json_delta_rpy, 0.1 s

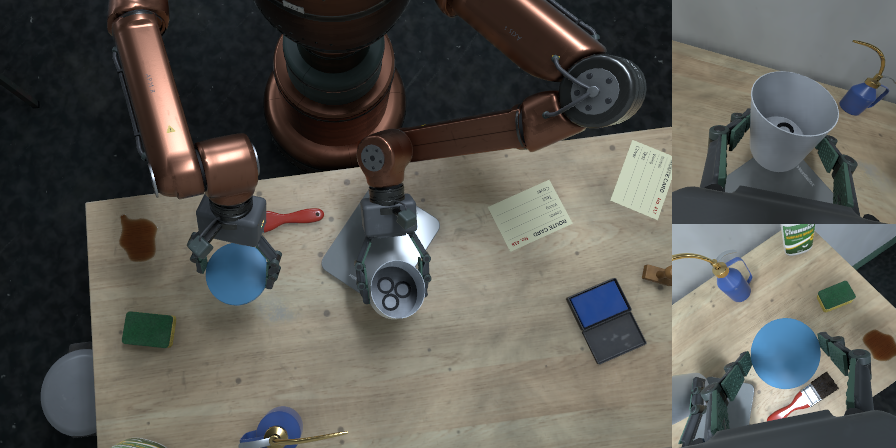R 674 297 188, 44 20 -87, 41 -91 0, 111. L 525 542 95, 64 60 -48, 69 -73 0, 97. Camera 643 500 1159, -14 -12 -98, -60 80 -1

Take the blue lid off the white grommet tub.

{"right": {"position": {"x": 8.5, "y": -8.5, "z": -12.0}, "rotation": {"roll": 0.0, "pitch": 0.0, "yaw": 0.3}, "grip": 0.72}, "left": {"position": {"x": -9.1, "y": 22.1, "z": 0.3}, "rotation": {"roll": 0.0, "pitch": -0.1, "yaw": 0.6}, "grip": 0.67}}
